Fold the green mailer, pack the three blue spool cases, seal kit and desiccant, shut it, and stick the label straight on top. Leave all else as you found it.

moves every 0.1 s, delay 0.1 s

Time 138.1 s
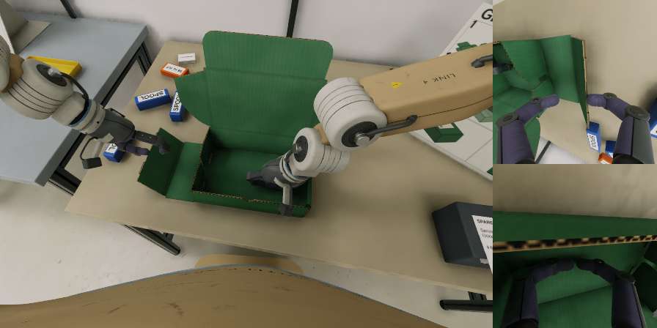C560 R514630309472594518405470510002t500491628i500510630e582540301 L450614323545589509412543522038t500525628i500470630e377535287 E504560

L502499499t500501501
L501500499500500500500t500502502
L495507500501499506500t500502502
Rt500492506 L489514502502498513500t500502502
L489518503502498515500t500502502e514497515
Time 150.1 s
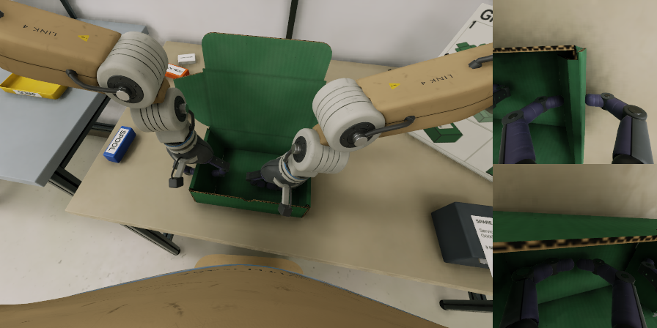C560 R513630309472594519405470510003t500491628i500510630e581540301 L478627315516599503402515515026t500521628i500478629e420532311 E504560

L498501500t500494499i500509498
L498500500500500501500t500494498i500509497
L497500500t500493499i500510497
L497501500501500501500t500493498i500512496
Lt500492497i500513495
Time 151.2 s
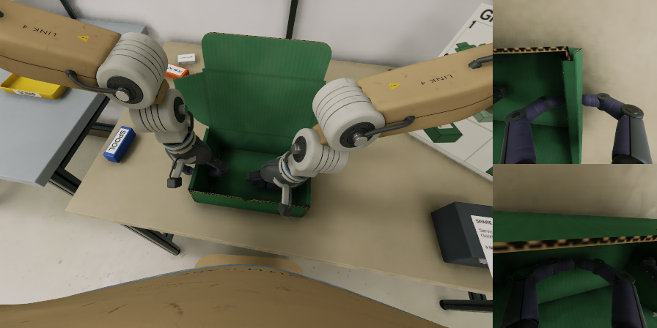C560 R513630309472594519405469510003t500491628i500510630e581540301 L477627315515599503402514516020t500517628i500480629e418532311 E504560

L499500499499500494500t500490495i500519491
L499499499499500493500t500489494i500521489
hold
L500499499500500498500t500488494i500523487
hold
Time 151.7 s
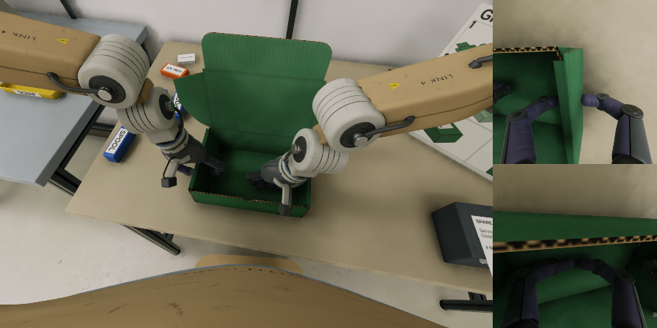C561 R513630309472594519405470510003t500491628i500510630e581540301 L477627315524597502404523515020t500516628i500480631e412534310 E504560

hold
L500499499500500497500
L500499499499500494500
L499499499499500493500
L499498499499500493500
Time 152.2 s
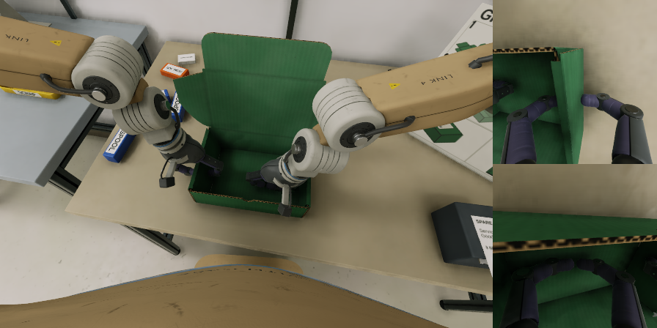C561 R513630309472594519405470510003t500491628i500510630e581540301 L477626315529596501405528515019t500516628i500480631e408535308 E504560

L500498499499500495500i500523485
hold
hold
L500498499500500496500
L500498499499500493500
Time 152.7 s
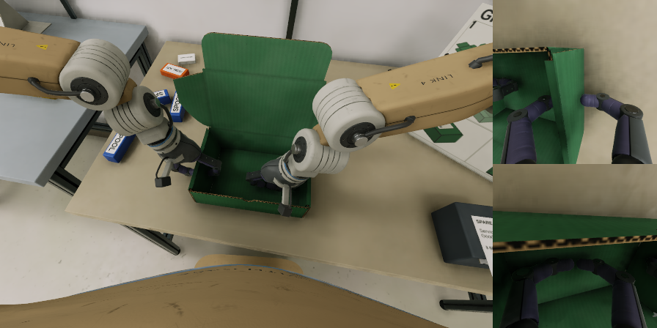C561 R513630309472594519405470510003t500491628i500510630e581540301 L477626315534594500407533515019t500516628i500480632e404537307 E504560

L500498499499500492500
Rt500491506 L501497499499500493500
L501497499500500495500
L501497499500500497500
Lt500487495i500521485
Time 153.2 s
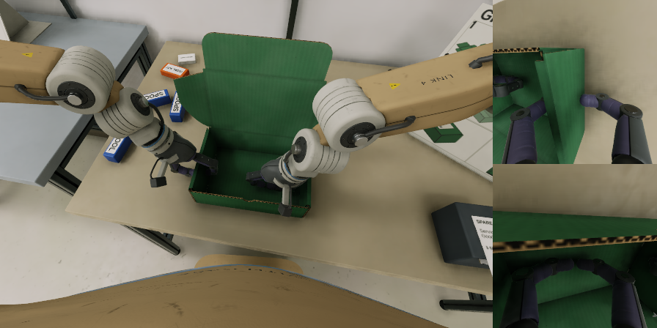C561 R513630309472594519405470510003t500491628i500510630e582540301 L477626315543590499411543515013t500515628i500485631e399539304 E504560

hold
hold
L503496499500500497500t500487494i500516488
L503496499499500494500
L503495499499500492500
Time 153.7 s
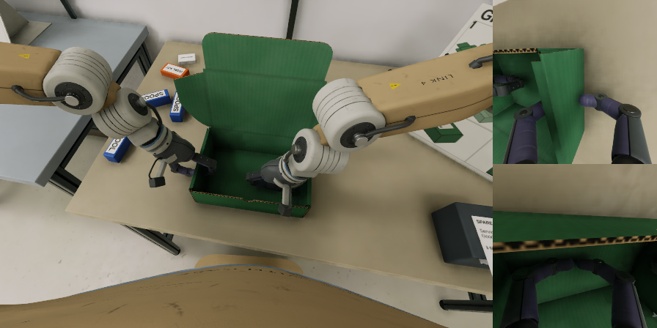C561 R513630309472594519405470510003t500490628i500510630e582540301 L476626315545589498412545515008t500514629i500489630e397540303 E504560

L504495499499500493500
L504495499499500495500
Rt500492506 Li500518485
hold
hold
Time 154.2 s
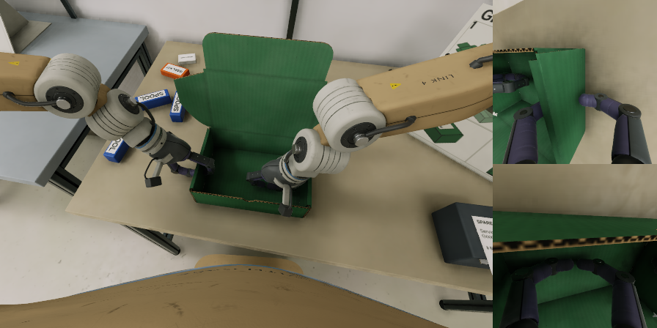C561 R514630309472594519405470510003t500490628i500510630e582540301 L477626315551586497415551515009t500514629i500488631e394541301 E504560

L504495499504499504500t500490496i500515488
L504496499508498510500t500492497i500512490
L504496499509498513500t500493498i500509492
L504497499509497514500t500494498i500507493e530484516
Rt500492506 L503498500509497514500t500495498i500505495
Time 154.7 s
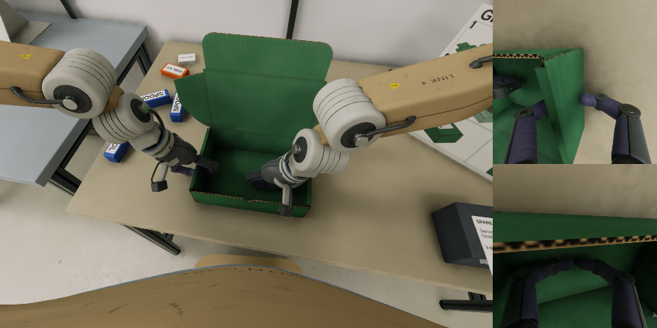C561 R513630309472594519405470510003t500491628i500510630e582540301 L477625315535593509407533517008t500514630i500489629e404536306 E504560

L503498500509497515500i500504496
Rt500492506 L502499500510498515500t500496498i500503497
L502499500509498514500i500502498
L502498500506498509500t500493497i500503499
L501498500
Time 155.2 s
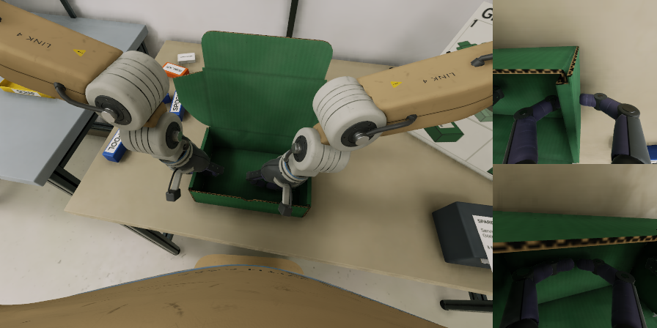C561 R513629309472594519405470510002t500491628i500510630e581539301 L476625315512597523402508516006t500513630i500490628e424531312 E504560

Li500502500
Lt500495497
R500509498t500501505i500496500 Li500503499
R500493498t500503503i500495500
R499473499t500503502i500495500 L502498500
